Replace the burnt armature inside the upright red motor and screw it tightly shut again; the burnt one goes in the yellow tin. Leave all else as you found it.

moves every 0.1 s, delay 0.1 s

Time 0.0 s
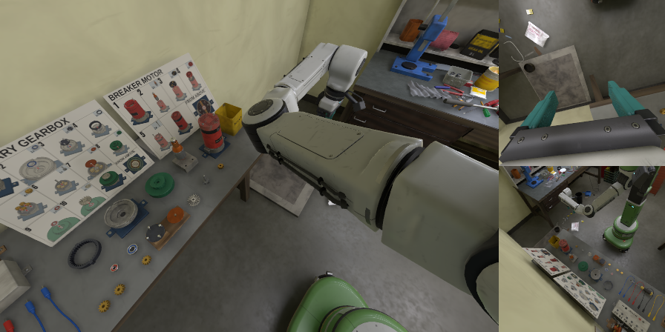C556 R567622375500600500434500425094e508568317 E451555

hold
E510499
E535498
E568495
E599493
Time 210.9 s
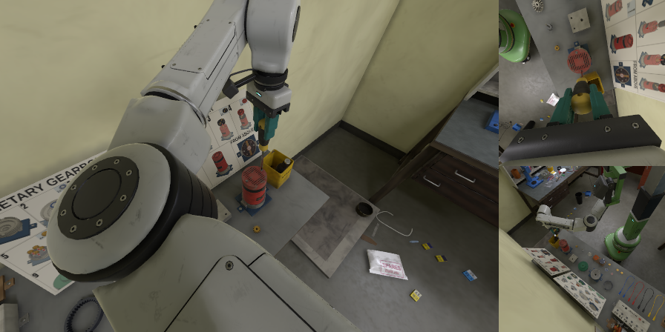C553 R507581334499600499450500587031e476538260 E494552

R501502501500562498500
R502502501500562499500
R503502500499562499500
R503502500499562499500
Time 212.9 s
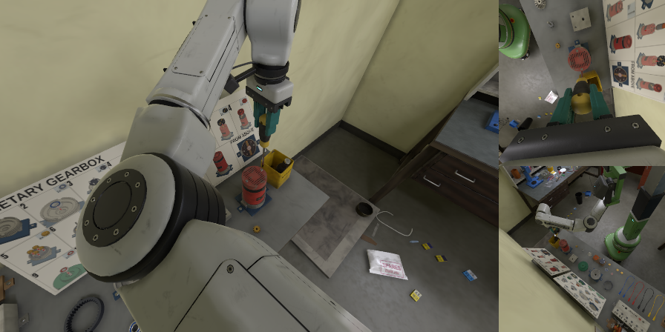C553 R507578334500600500422500562031e477543260 E494552

R501499500500439500500e502505501
R501500499500439500500
R501500499500439500500
R502499500500439500500e504509502
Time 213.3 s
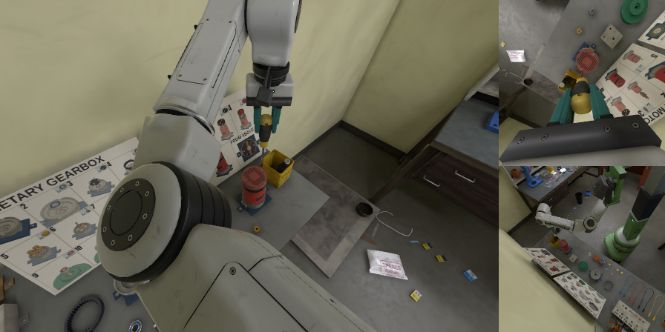C553 R508578334500600500402500478031e478546261 E494552

R501499500500438500500
R501499500500438500500
R501500500500439500500e504509502
R501500501500439500500
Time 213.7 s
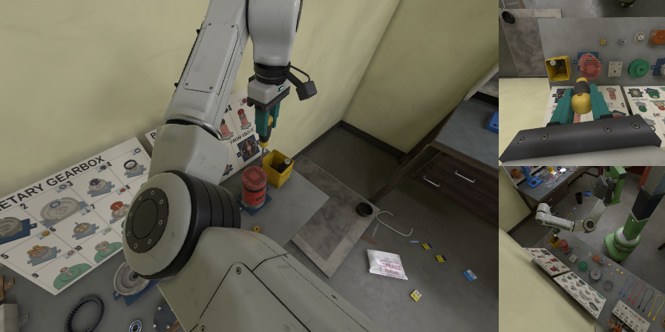C553 R508578334500600500456500410031e480550262 E494552

R500499501500439500500e502503501
R501499501500439500500e501501500
R500499500500452500500e500499500
R501500500500475500500
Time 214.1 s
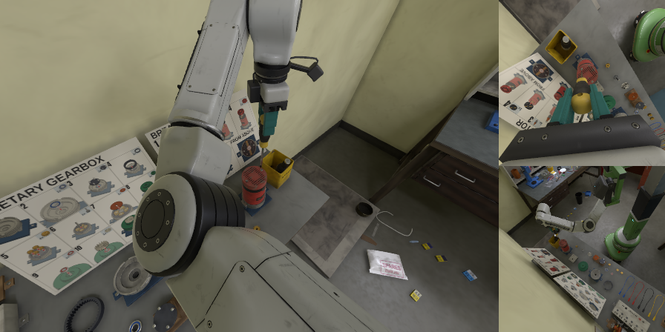C553 R508578334500600500530500405031e481551263 E494552

hold
hold
hold
R500503500e498499498
R501506500e497498497
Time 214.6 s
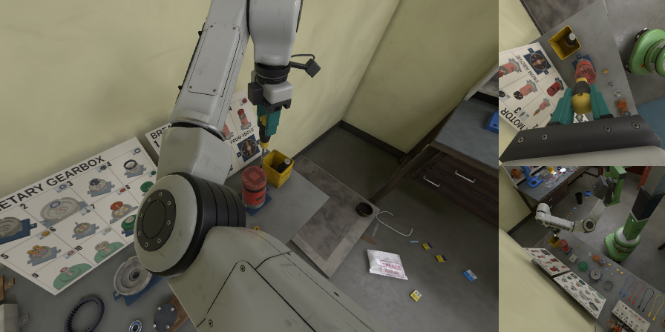C553 R508578334500600500542500409031e481551263 E494552

R501508500e497498497
R500508500500504500500e495495496
R500505500500525500500e489477494
R499502499500547500500e486463493
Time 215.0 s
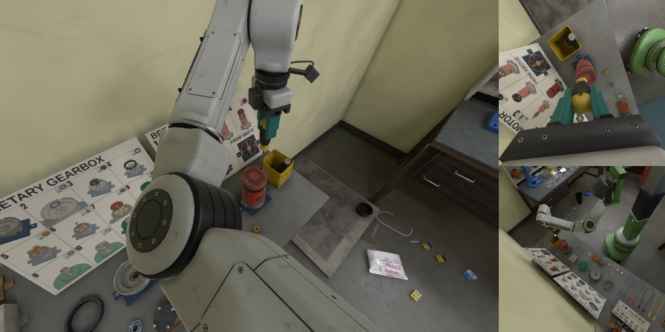C553 R509581334500600500540500408031e480550262 E494552

R499502499500558501500e490471494
R498502499501561501500
R498502500501561501500
R498502500501560501500
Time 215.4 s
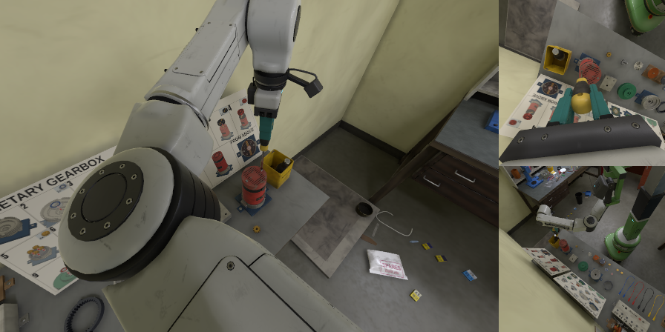C553 R508581334501600499456500410031e476539260 E494552

R499502501502560501500
R499502501502561501500
R499502501502561500500
R499502501502560500500
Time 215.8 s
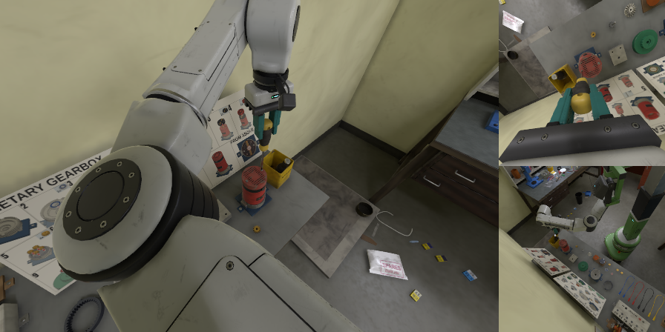C553 R508581333500600498406500466031e476538260 E494552

R499502502502559500500
R499502502502559499500
R500502502501559499500
R501502502501559499500
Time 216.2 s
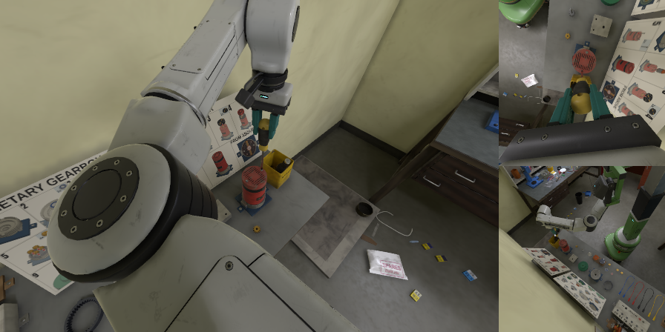C553 R507581334500600499413500549031e475538260 E494552

R501502501501560499500
R501502501501561499500
R502502501500562498500
R502502501500562499500
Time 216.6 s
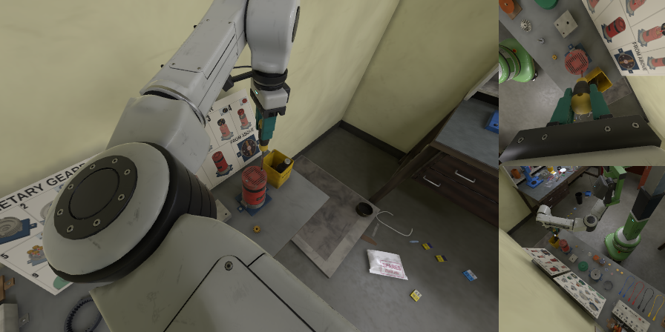C553 R507581334499600500481500598031e475537260 E494552

R502502500500562499500
R502502500499562499500e501507500
R502502500499562499500
R502502499499562499500
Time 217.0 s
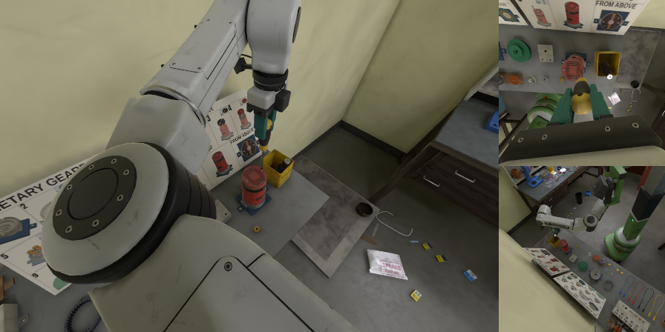C553 R507581335499600501565500576031e475538260 E494552

R502499498499547499500
R501493498
R500489499498490499500
R500490499499461499500
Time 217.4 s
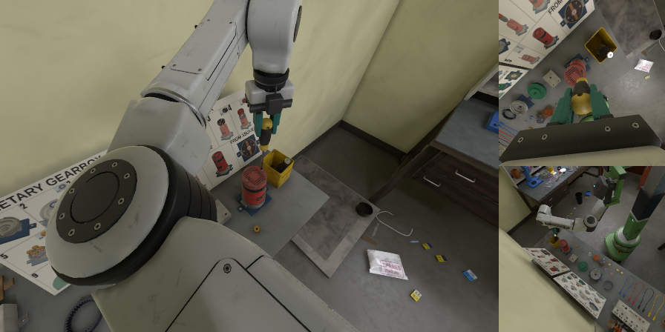C553 R508581334500600501597500523031e475538259 E494552

R500495500500446500500
R499499500500442501500e501501501
R499500500500441500500
R500500499500440500500e501503501
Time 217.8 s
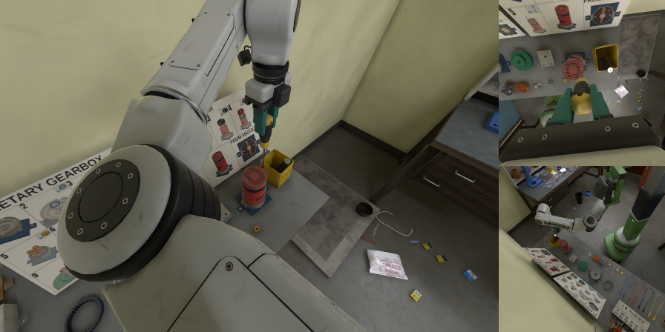C553 R507578334500600500553500585031e476539260 E494552

R500499499500439500500
R500499499500439500500
R500499499500439500500e502505502
R501500499500439500500
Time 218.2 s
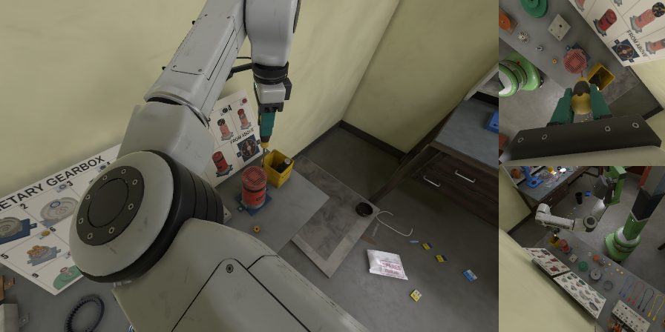C553 R507578334500600500478500598031e476541260 E494552

R501499499500438500500
R501500499500438500500e502506501
R501499499500439500500
R501499499500439500500
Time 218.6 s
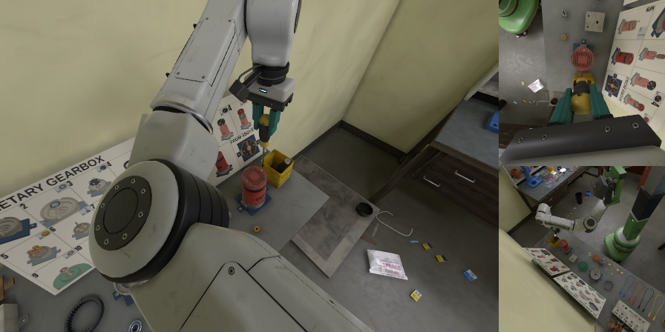C553 R508578334500600500406500533031e477544261 E494552

R501500499500439500500e503508502
R501500500500438500500
R501499500500438500500
R501499501500439500500e504507502
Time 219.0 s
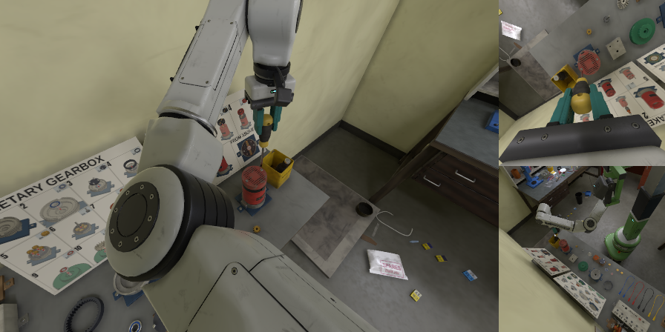C553 R508578334500600500415500447031e479548262 E494552

R501500500500439500500
R501500500500439500500e504508501
R501500500501439500500e503505502
R501499501501438500500e501501501
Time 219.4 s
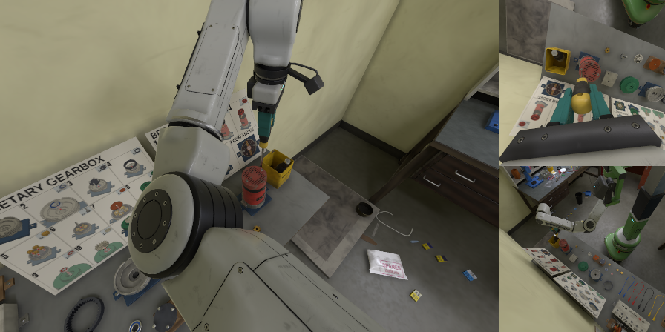C553 R508578334500600500488500401031e481551262 E494552

R500499501500452500500
R500499500500476500500
hold
R500499500500499500500
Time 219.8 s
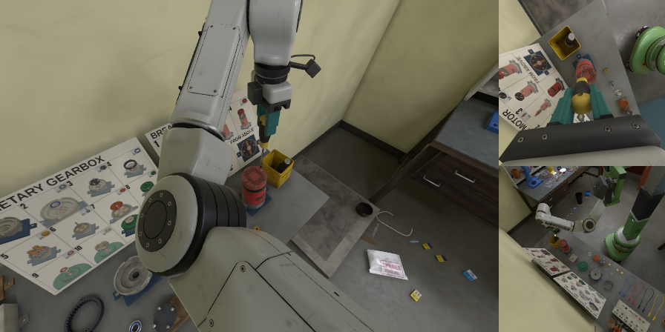C553 R508578334500600500541500409031e481552263 E494552

R500499500
hold
R501501500e498498498
R501505500e497497498
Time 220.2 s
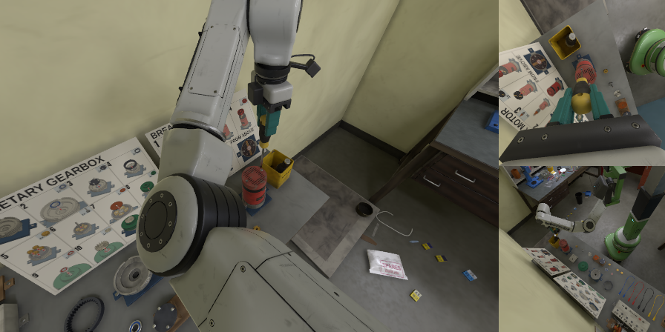C553 R508578334500600500542500409031e481552263 E494552

R501507500e497497498
R501509500e497499497
R501507500500513500500e493487496
R500504499500537500500e486466493
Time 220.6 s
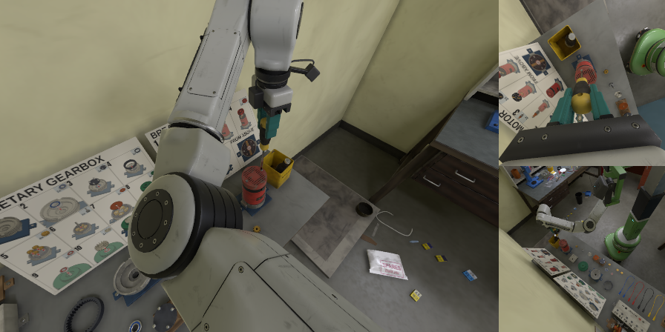C553 R509581334500600500542500409031e480550262 E494552

R499503499500554500500e487465493
R498503499500560501500
R498503499501561501500e497492498
R498503500501561501500
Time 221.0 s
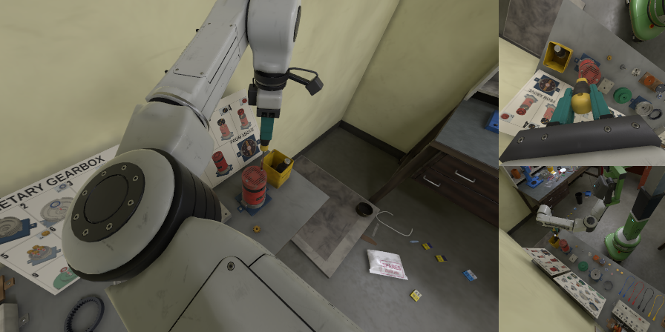C553 R509581334501600499477500403031e476539260 E494552

R498503500501560501500
R499503501502561501500
R498503501502561500500
R498503502502560500500
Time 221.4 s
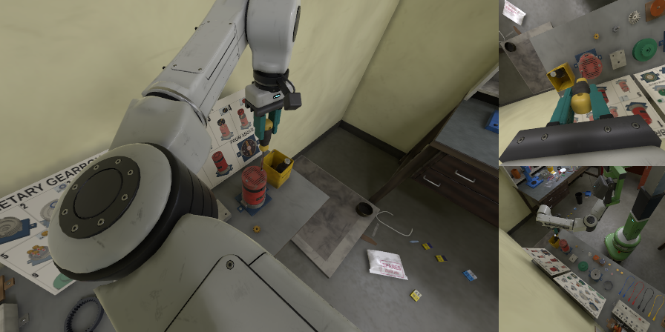C553 R508582333500600498406500466031e475538260 E494552

R499503502502559500500
R500503502502559500500
R500503502502560499500
R500503502501561499500
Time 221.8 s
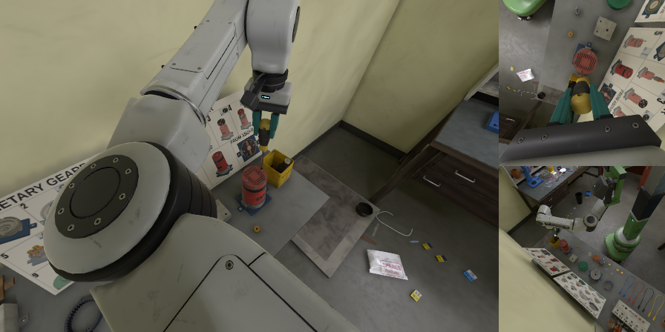C553 R507582334499600499408500539031e475537260 E494552

R500503501501561499500e500507499
R501503501501561499500
R501503501501560499500
R502503501500561499500
